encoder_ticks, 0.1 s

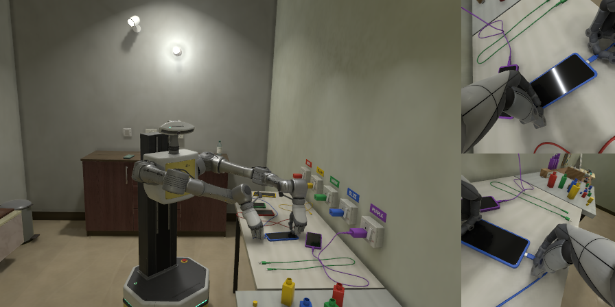R joints 94 33 -95 100 59 -72 134, 704 28 6, 6 31 -95, 84 -53 -12, 0, tips 19 45 123, 19 60 123, 7 48 68, -12 47 60. L joints 78 34 -56 58 77 -87 5, 778 191 15, -38 21 -90, -76 48 44, 0, tips 18 -39 122, 20 -58 123, 7 -47 80, -11 -44 71. Torso joints 518. Base. Camera 1542 -1104 690, -67 72 -19, 73 69 4
3117,2428,963,3185,2719,1226,3577,0,19,45,123,19,60,123,7,48,68,-12,47,60,2930,2429,1416,2705,2924,1055,2107,0,18,-39,122,20,-58,123,7,-47,80,-11,-44,71,518,0,0,2048

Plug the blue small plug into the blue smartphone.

3117,2425,964,3179,2720,1229,3575,0,24,77,102,27,29,98,7,48,68,-11,47,60,2927,2417,1406,2684,2927,1049,2096,7,18,-39,122,15,-78,129,7,-47,81,-11,-44,71,517,0,0,2048
